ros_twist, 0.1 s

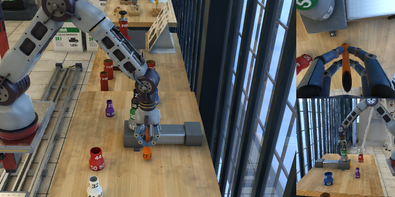R 834 -111 91, 1 0 -100, 100 -8 1, 7, tips 19 -11 147, 18 12 147, -18 8 145, -18 -7 145. Camera 831 -1172 896, 0 86 -50, 100 1 1

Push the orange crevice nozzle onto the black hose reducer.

twist: {linear: {x: 0.002, y: -0.001, z: 0.146}, angular: {x: 0.00, y: 0.00, z: 0.00}}
gripper: {position: 0.000}
thumb: {thumb_x: 0.000, thumb_y: 0.000, thumb_z: 0.000}
index: {index_x: 0.000, index_y: 0.000, index_z: 0.000}
middle: {middle_x: 0.000, middle_y: 0.000, middle_z: 0.000}
ring: {ring_x: 0.000, ring_y: 0.000, ring_z: 0.000}
